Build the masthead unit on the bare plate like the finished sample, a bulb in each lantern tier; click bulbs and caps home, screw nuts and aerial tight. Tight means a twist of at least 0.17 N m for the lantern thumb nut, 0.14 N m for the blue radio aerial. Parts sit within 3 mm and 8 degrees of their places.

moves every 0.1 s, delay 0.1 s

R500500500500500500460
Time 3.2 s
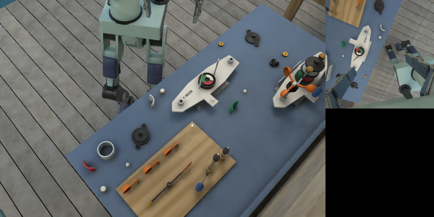C562 R508655415501600500401501516138e457583488

R501502495499499500460
R502506487499498500460
R503511476498497500460
R504516467497495500460
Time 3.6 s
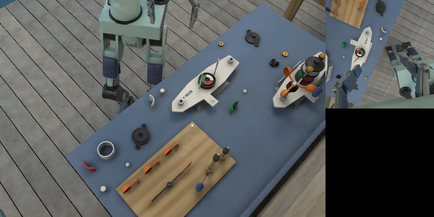C562 R508658409501600498401501513099e459583484

R504520461496493501460
R505524456494493501469
R505525453494493500500
R505525453494492499500
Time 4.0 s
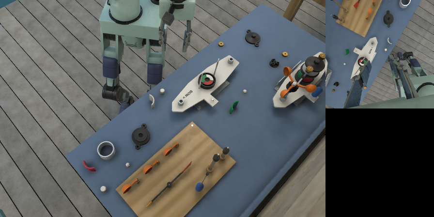C562 R510668391500600492400500503054e466584472

R506526452494492499500
R506525454494492500500
R506525453494492499500
R507526453494492499500
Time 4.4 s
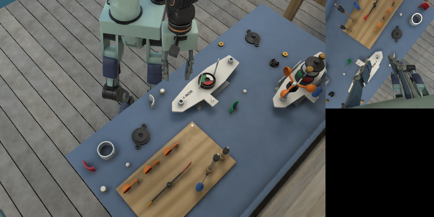C562 R512679370502599485400500491054e472588458

R507526454494493499500
R508527455494493498500
R509527455493492498500
R510528456493492498500
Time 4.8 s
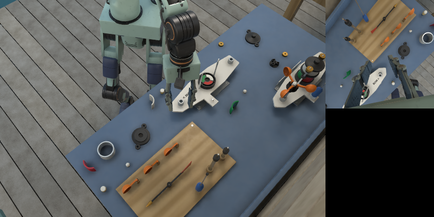C562 R515691350505597477402501479054e477595443

R511529457494492498500
R511529457494493498500
R512530458494493498500
R514531458494492498500
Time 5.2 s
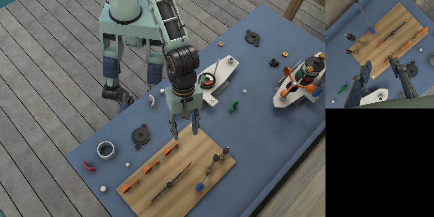C562 R519705331510595471405500469054e481605428

R516532459494492498500
R516533460494492497500
R516531465495493497500
R514527469495494498500
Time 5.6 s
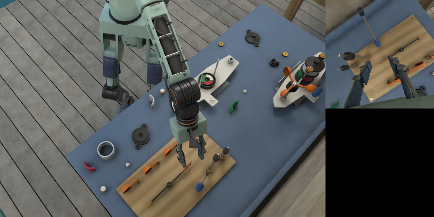C562 R525717316516593466409500459054e482617417

R512521476496495498500
R510515484497497498500
R506508491498498499500
hold
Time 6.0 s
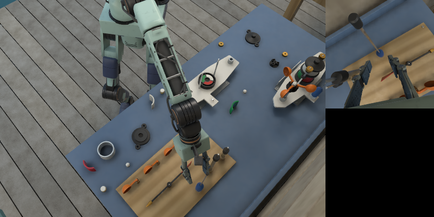C562 R530727306520591463412500453054e484630408

R500500499499500499500
hold
R500500500500500500486
R500501500
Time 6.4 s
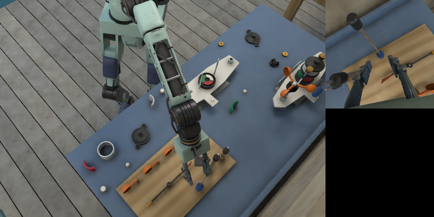C562 R529727306520591463412500453052e483630408

R499503498
R498505496
R498507494500501500500
R500509493
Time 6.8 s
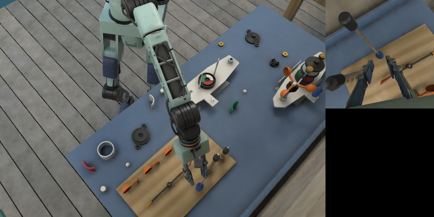C562 R529729305520591463412500453040e483632407

R503509492
R505509491
R505510490
R505509492
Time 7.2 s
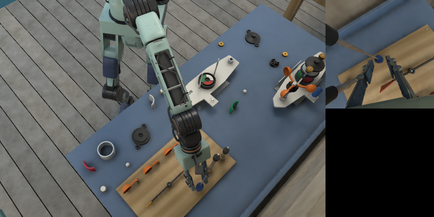C562 R530733301520591463412500453040e485639404

R504506494
R502503496
hold
hold
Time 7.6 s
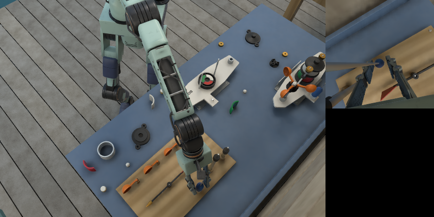C562 R531735299520591463412500453040e486643403

R500500500499500500473
hold
hold
hold
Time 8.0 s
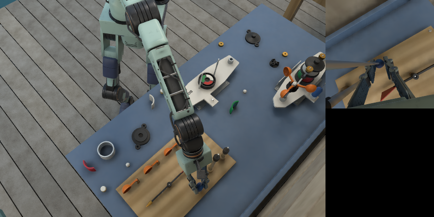C562 R532735299520590462412500453024e486642403

hold
hold
hold
hold
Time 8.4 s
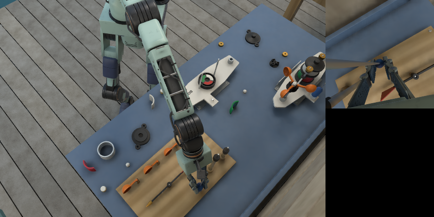C562 R532735299520590462412500453023e486642403

R500496500
R500491500
R500487500
R500484500500498500500
R499475502500488500500
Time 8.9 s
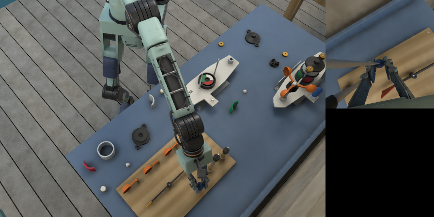C562 R532731299520590462412500453023e485640404

R497466506500476500500
R492462514501468500500
R487464524501463500500
R481473534500461500500
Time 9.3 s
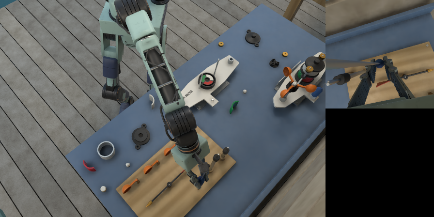C562 R530719302530591470430499429023e477636403

R477486541501461500500
R480496547501461500500
R486501550501460500500
R496502552501460500500
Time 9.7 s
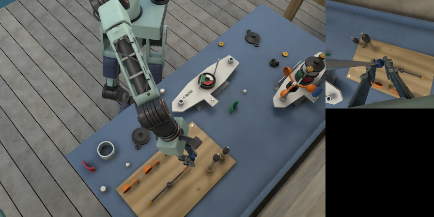C562 R521711321542590494488498401023e458627406

R505503552501461501500
R514503550501462501500
R519502549501461501500
R523502546501461501500
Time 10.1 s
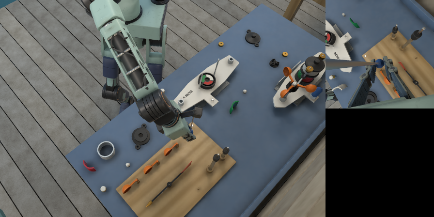C562 R525711343538591518545498411023e459626406

R526502545501461501500
R528503543501461501500
R529503543501461500500
R528504542501461500500
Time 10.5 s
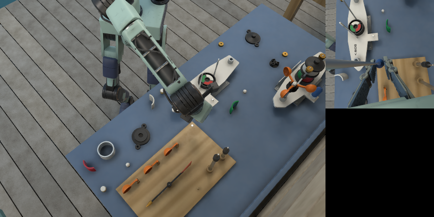C562 R535712360523591535584499445023e467629405

R527504540500463500500
R525506536500467500500
R521509530500471500500
R513510519500479500500
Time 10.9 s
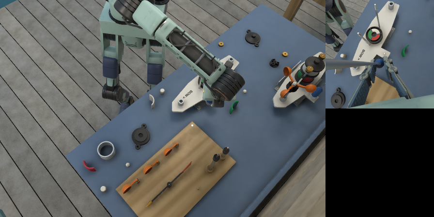C562 R548715379499591542600499504023e485633406

R507510510500487500500
R503506505501493500500
hold
R500500500
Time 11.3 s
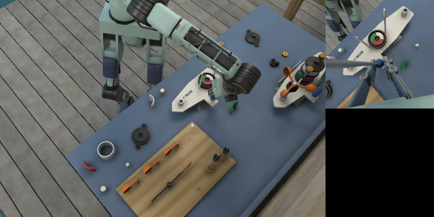C562 R551718384491591542597499523023e489636407

hold
hold
R501504500500500499500
R501507501501500499500
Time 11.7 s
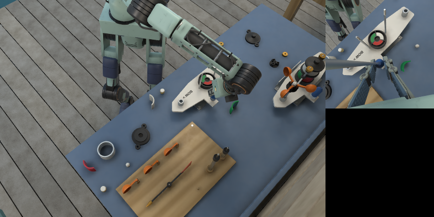C562 R551718384491591542597499522023e488636406

R501508501
R500506501
R500505501
R500505500
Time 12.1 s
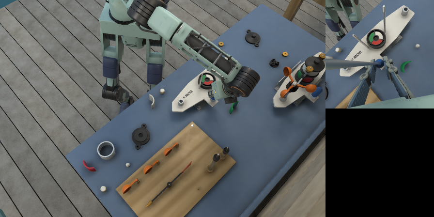C562 R551722384492590542597498522023e488637406

R500505499
R500504499
hold
R500501500
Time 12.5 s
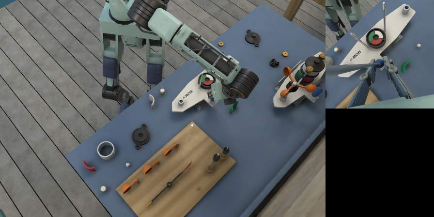C562 R551724384492590543597498522023e489638405

hold
hold
R500501499500514500500
R499501499500530500500
R499501500500543500500
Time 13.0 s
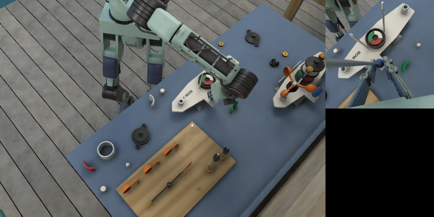C562 R551724384498590544600498508023e483635405

R498502500500550500500
R498502501500554500500
R499502502500554500500
R499502502500554501500
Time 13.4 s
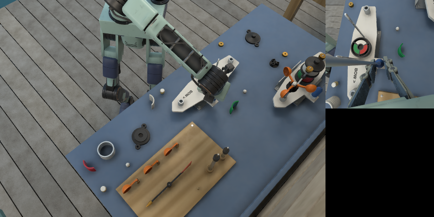C562 R551723384526590536584498445023e470624409

R499503503501555501500
R499503503501555501500
R500503504501554501500
R500503504501547502500
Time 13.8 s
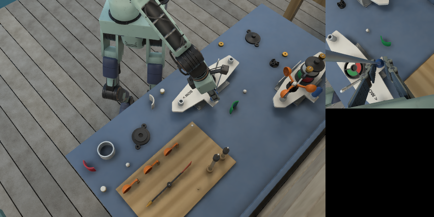C562 R550723384545589501505498400023e468602429

R500503503502542502500
R500503503502539501500
R500503503502534501500e537492535
R500503503502531500500
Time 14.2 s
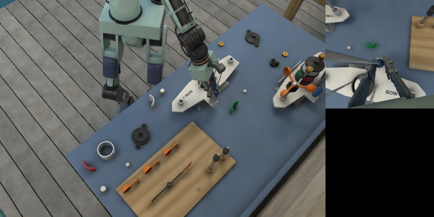C562 R550723385536590474444498417023e484595446

R500503503503529500500e533500529
R500503503503530500500e532503527
R500503503502531500500e531506525
R500503503502533500500
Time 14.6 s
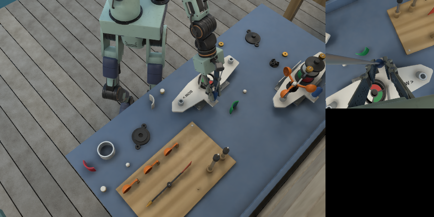C562 R551723385521590462413499450023e500596461

R500503502502537499500
R500503502502545499500
R500503501502552500500
R500503501501555500500
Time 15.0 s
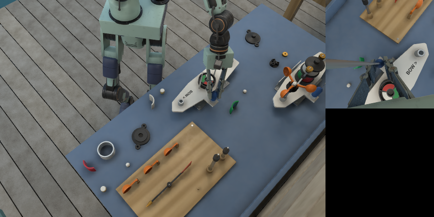C562 R551723385495591458401499510023e517605471

R500502501500555500500
R500502501500554501500
R500502500500551501500
R500501500500545501500
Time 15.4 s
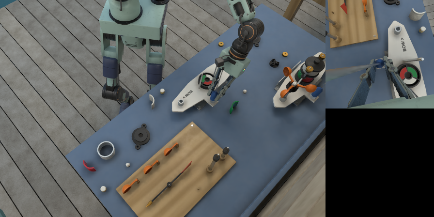C562 R552723385467591476441499580023e532622466

R500501500500538501500
R500501501500528501500
R500501501500517501500
R500501501500508501500
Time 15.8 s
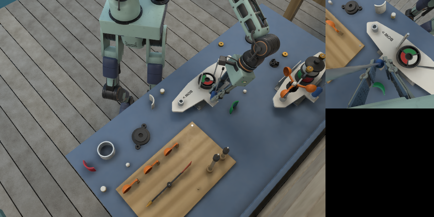C562 R552724385459591496487499599023e535631457

hold
hold
R500500501500486501512
R499500501500470501500
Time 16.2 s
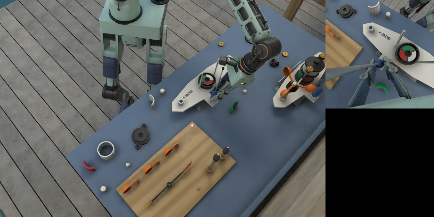C562 R552724385459591497491499600023e535631457

R498500502500457501500
R499500502500448500500
R499500502500444499500
R499500501499444499500
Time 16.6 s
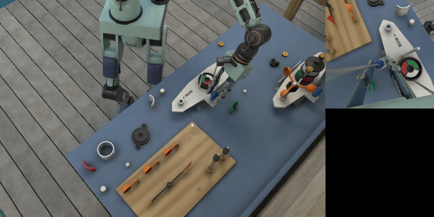C562 R552724385467591474436499577036e530619468

R499500500499444499500
R500500501500445500500
R499500501500452500500
R500500500500459499500
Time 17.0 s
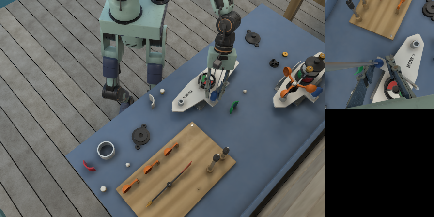C562 R551724386502591458400500493036e508599467

R500500499500462499500
R499499499500466500500e463491468
R499499499500468500500
R500500500500469500500e465498467
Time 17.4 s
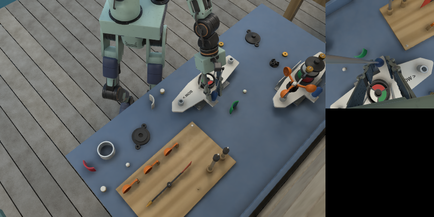C562 R550724386525590465418500442036e492595453

R499500499500468500500e466502467
R500500499500467500500e467506466
R500500498500466500500
R500501499501463499500
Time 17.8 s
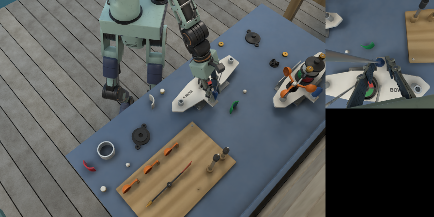C562 R550724385538590480455499411036e478597439

R500501499501455499500e467522457
R500500497500447499500
R501500498500443500500
R500501497500443500500
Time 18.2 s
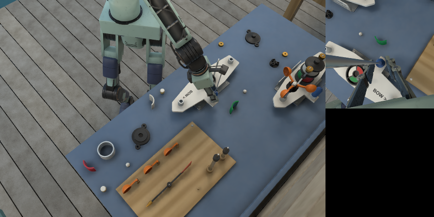C562 R551723385542590510524499403036e467609421

R500501498500444499500
R500500499500445499500
R501500499500452500500
R502500500499460500477
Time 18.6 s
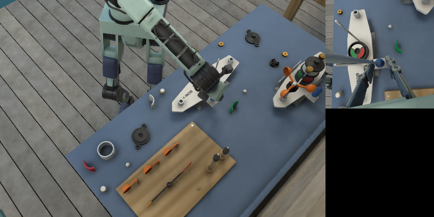C562 R551723384525590536584498445036e471623409

R501500500499470500500
R500500500500483500500
R500501501500505500500
R499501501500527500500
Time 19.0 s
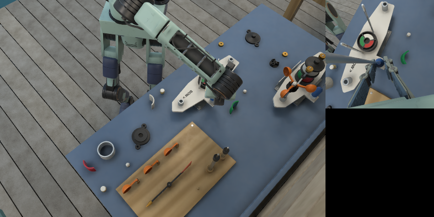C562 R551724384508590543599498486024e479631406

R499501502500543500500
R499502503500553501500
R499502503501555501500
R500502504501555501500
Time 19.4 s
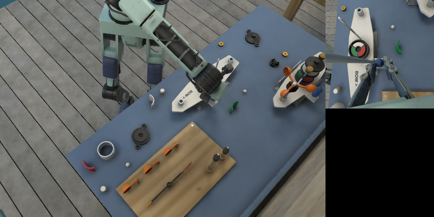C562 R550723384530590532576498434023e468620411

R500502504501557501500
R500502504501555501500
R501502503501547501500
R501502503502541501500
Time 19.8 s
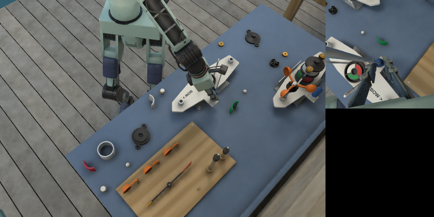C562 R550723385544590495493499400023e470600431

R501502503502538501500
R501502502502535501500
R501502502502531500500e534494531
R501502502502530500500
